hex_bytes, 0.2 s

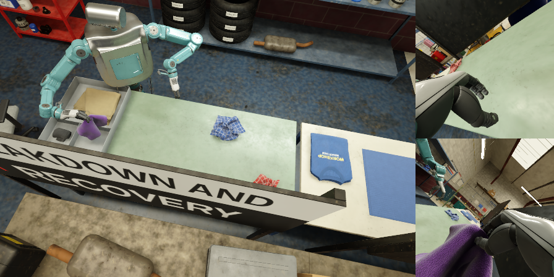R -679 1316 794, 62 78 -8, 77 -63 -9, 0, tips 24 43 122, 23 61 127, 5 55 125. L -168 1440 1113, 0 100 0, -41 0 91, 46, tips 15 -16 124, 21 -77 125, 4 -77 125. Base. Camera 1585, 4 89 46, 100 -5 0

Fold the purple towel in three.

8D78DB8A68548257D0FFF80080080080080080080080080080080080080080080084A800800800800800800800800800800800800
